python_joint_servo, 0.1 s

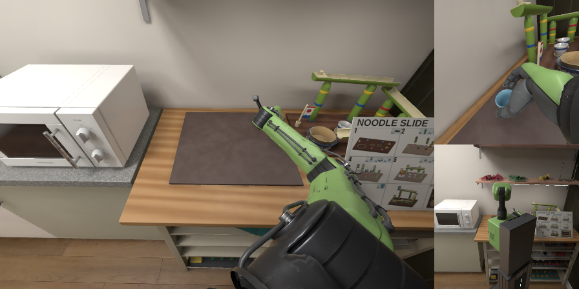R joints 10 57 79 -65 130, 516 -681 73, 70 -31 -64, -36 -93 5, 64, tips 15 7 125, 23 86 126, 7 87 126, -10 40 66. Torso joints 646. Base. Head -40 45. Camera 113 -53 574, 54 -45 -70, -64 -77 0
arm.servo_j([0.172, 0.986, 1.385, -1.128, 2.274])
arm.gripper.move(0.064)
arm.move_thumb(0.015, 0.007, 0.125)
arm.move_index(0.023, 0.086, 0.126)
arm.move_middle(0.007, 0.087, 0.126)
arm.move_ring(-0.010, 0.040, 0.066)
torso.move(0.646)
base.move(0.000, 0.000, 0.000)
head.move(-0.696, 0.782)

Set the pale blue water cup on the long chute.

arm.servo_j([0.144, 0.981, 1.360, -1.051, 2.275])
arm.gripper.move(0.065)
arm.move_index(0.023, 0.087, 0.126)
